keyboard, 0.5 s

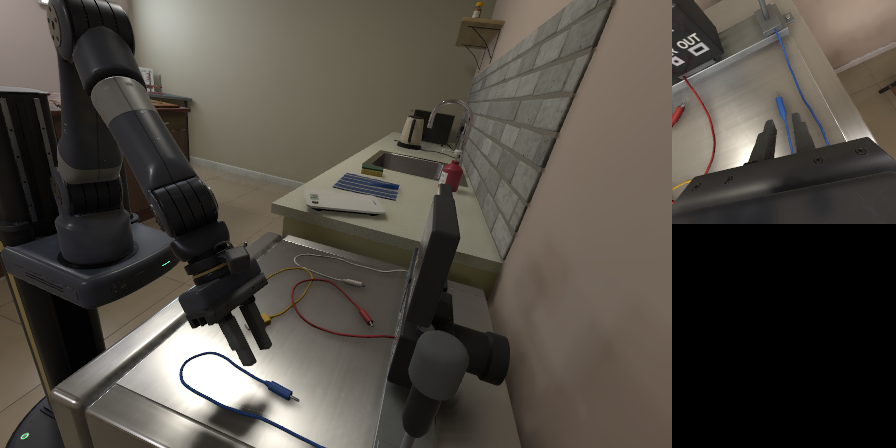R -66 361 338, 52 82 -26, -44 0 -90, 25. Base. Camera 1386, 6 40 91, 99 -15 0

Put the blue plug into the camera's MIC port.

> d18 f21 s5 q1
